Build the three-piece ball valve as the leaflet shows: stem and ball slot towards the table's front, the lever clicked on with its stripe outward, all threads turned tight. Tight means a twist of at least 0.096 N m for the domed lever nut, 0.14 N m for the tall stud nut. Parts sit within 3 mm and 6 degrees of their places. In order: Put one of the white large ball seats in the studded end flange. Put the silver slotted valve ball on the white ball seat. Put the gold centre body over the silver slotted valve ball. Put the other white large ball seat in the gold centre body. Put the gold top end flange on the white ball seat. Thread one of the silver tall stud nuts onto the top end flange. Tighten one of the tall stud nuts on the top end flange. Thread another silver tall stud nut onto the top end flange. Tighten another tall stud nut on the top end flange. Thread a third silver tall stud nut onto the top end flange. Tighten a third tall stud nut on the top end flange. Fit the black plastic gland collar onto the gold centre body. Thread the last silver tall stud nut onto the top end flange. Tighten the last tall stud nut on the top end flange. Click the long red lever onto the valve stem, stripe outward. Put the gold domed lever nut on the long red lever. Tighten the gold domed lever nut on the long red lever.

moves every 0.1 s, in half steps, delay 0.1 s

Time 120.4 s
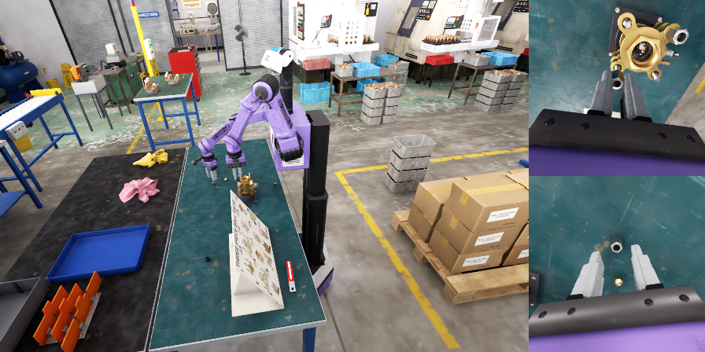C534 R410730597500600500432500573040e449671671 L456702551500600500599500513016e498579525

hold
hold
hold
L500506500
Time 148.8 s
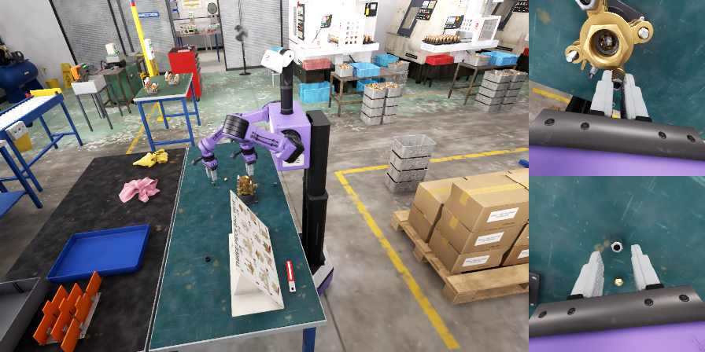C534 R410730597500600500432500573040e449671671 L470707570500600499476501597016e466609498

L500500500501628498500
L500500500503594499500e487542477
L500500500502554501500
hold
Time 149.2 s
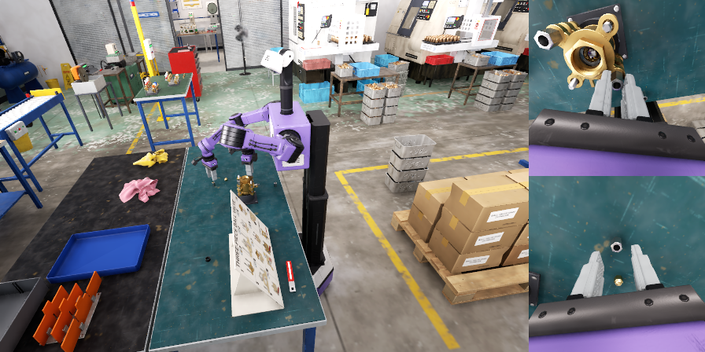C534 R410730597500600500432500573040e449671671 L470707570500600500532500595018e464616494

L501500498500508500500
hold
hold
hold
R500518500500498500500
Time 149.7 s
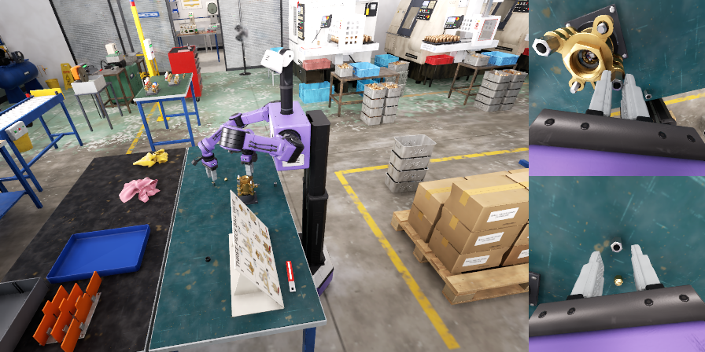C534 R410730597500600500432500573040e449671671 L470707570500600500534500594018e464616494

R500534500500494500500
R499548502
R499546502
R500536500e508522497
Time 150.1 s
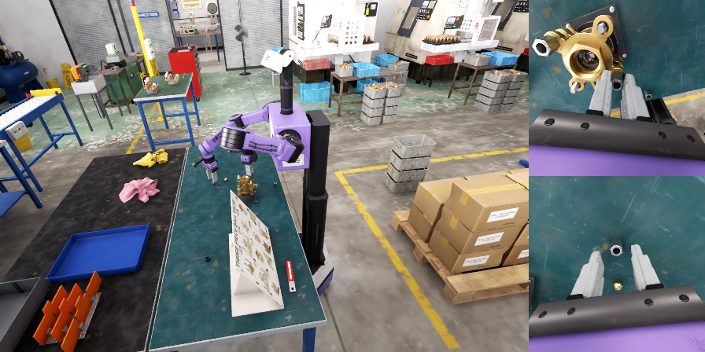C534 R410735597500600500430500571040e449673671 L470707570500600500535500594018e464616494

R503524499
R501512498
R500504500500498500460 L501500498500500500511
R500502500
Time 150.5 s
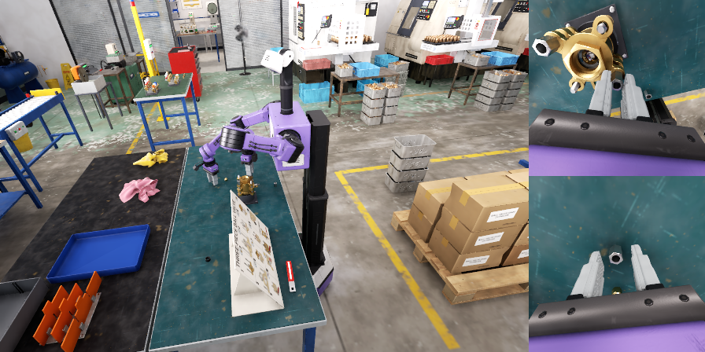C534 R410739597500600500430500571040e450675670 L470707570500600500535500594018e464616494

R500502500
R500502500
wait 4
L500490500
L500478500
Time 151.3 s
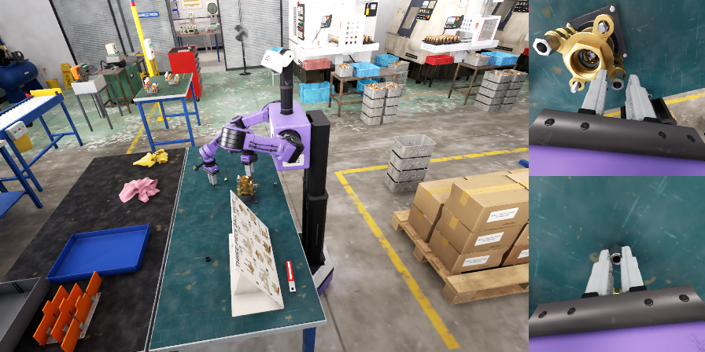C534 R410739597500600500429500570016e450675670 L470707569500600500535500594029e464616494

L500458500
L496444498500496500500
L488442489500482500500
L477448479500466500500
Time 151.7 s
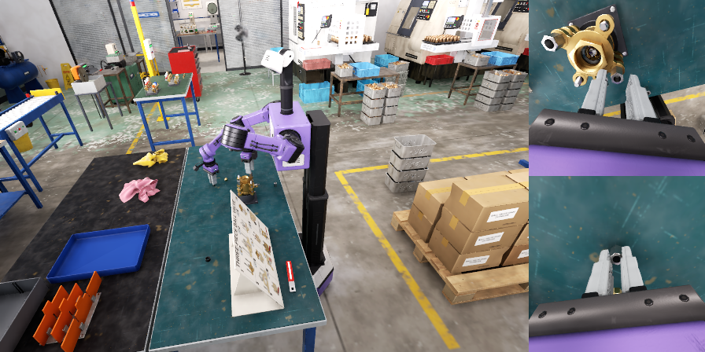C534 R410739597500600500429500570016e450675670 L470701569500600500534500594029e468612492

L463462463500444500500e540482458
L452474453500426500500e542488454
L445482445500414500500
L443486441500408500515
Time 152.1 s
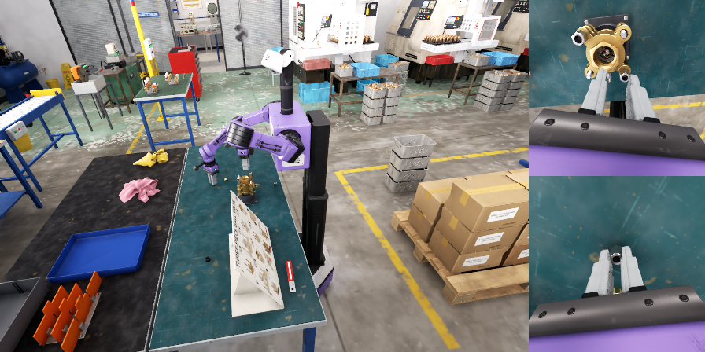C534 R410739597500600500429500570016e450675670 L464695564500600501503499600029e475609485

L443490441501406498500
L445494440501406498500
L447498441500408500500e535494471
L452500441500408500500
